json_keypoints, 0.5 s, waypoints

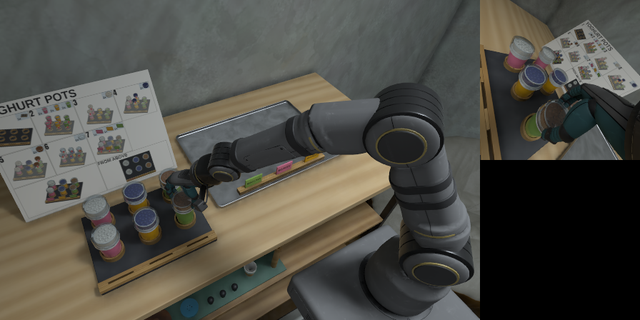R 452 317 110, 1 4 -100, 85 52 3, 51, tips 13 7 105, 17 71 105, 3 71 105. Base. Camera 6 434 738, 58 -36 -73, -48 -88 5
{"arm": {"points": [450.6, 312.7, 229.6, 421.6, 298.5, 108.7, 482.3, 335.7, 110.7], "thumb": [12.9, 7.3, 104.6], "index": [17.3, 71.4, 105.4], "middle": [2.7, 70.9, 104.9]}, "base": [0.0, 0.0, 0.000]}

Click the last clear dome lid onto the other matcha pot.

{"arm": {"points": [450.3, 312.8, 215.0, 427.5, 302.4, 94.3, 475.4, 331.8, 95.8], "thumb": [14.8, 37.7, 98.4], "index": [16.7, 51.5, 102.7], "middle": [3.6, 58.6, 103.0]}, "base": [0.1, -0.1, 0.000]}
